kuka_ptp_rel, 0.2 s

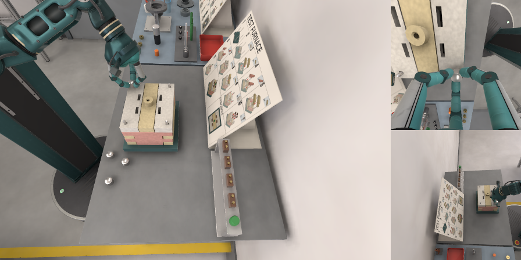R joints -69 -6 117 -35 -90 -123, 244 243 154, 0 0 -100, -100 -9 0, 15, tips 0 -14 152, 14 8 151, -14 8 151. Torso joints 813. Base. Camera 653 -37 605, -26 47 -85, 83 56 5

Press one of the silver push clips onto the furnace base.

PTP_REL {A1 0.02, A2 0.02, A3 -0.05, A4 0.01, A5 0.03, A6 0.00}
GRIP(1.9)
SET_thumb({thumb_x 0.0, thumb_y -23.1, thumb_z 13.2})
SET_index({index_x 27.3, index_y 15.6, index_z 20.2})
SET_middle({middle_x -27.2, middle_y 16.5, middle_z 20.0})
